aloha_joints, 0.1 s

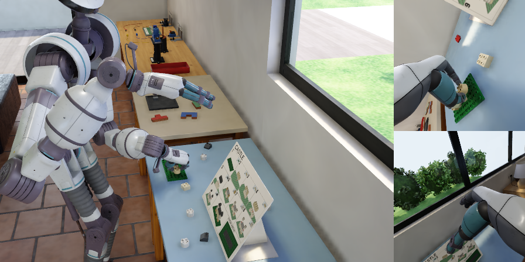R joints 19 61 32 126 -109 72 -110, 574 -441 629, 48 63 -60, 85 -52 14, 119, tips 21 -14 152, 30 130 154, 6 130 155. L joints 9 1 -42 111 -54 -108 33, 422 52 50, -19 54 -82, -94 -35 -2, 13, tips 21 -34 153, 24 -80 154, 9 -55 78. Torso joints 545. Base. Camera 771 -1630 1135, -13 88 -46, 99 15 0
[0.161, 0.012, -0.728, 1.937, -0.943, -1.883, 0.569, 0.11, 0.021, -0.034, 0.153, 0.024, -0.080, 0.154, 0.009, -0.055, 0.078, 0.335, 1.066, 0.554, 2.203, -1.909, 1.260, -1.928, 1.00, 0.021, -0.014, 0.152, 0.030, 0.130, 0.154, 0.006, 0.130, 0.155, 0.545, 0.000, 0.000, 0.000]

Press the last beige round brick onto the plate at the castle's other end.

[0.153, 0.013, -0.721, 1.927, -0.941, -1.880, 0.580, 0.00, 0.023, -0.053, 0.148, 0.026, -0.062, 0.149, 0.009, -0.055, 0.079, 0.334, 1.066, 0.554, 2.203, -1.909, 1.260, -1.929, 1.00, 0.021, -0.014, 0.152, 0.030, 0.130, 0.154, 0.006, 0.130, 0.155, 0.545, 0.000, 0.000, 0.000]
